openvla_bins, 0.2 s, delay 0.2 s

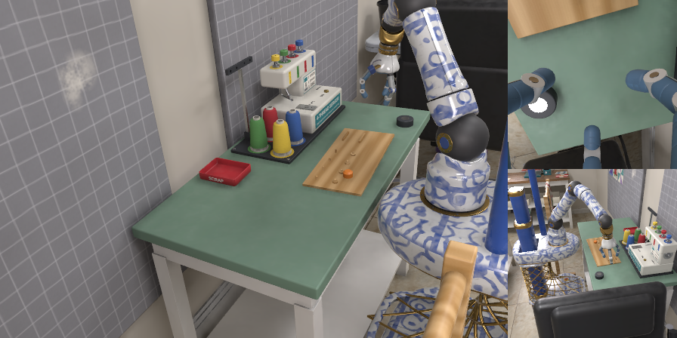R 417 -246 1593, -5 84 54, -32 -53 79, 72, tips 0 -46 147, 37 21 147, -37 21 147. Base. Camera 1470, -10 -86 -50

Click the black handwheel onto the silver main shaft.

156 134 131 130 146 144 121 128 131 128 128 127 128 128 127 128 128 128 128
